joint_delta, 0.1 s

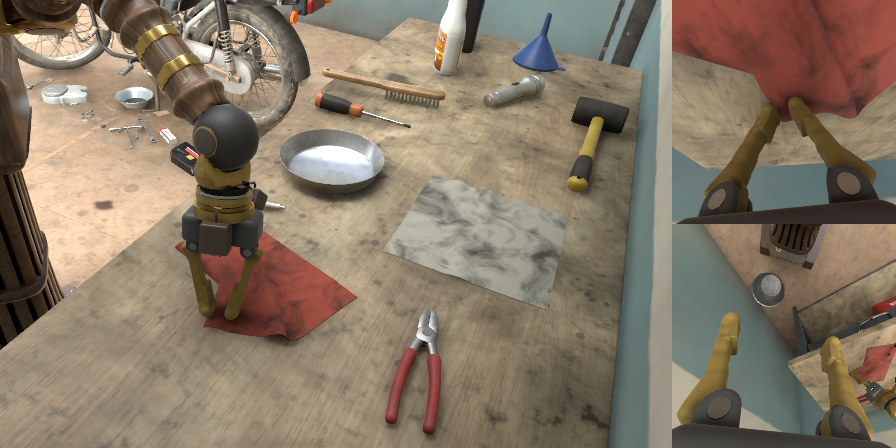R joints 132 12 86 90 130 95 -101, 364 6 249, 0 0 -100, 0 100 0, 100. L joints 121 14 -19 61 29 -50 -63, 622 418 17, 27 -12 -96, 42 91 0, 14. Torso joints 340. Camera 1127 341 543, -72 32 -61, 34 94 8

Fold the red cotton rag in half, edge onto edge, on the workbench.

R500498500497500501499500 L486508501475498484502493
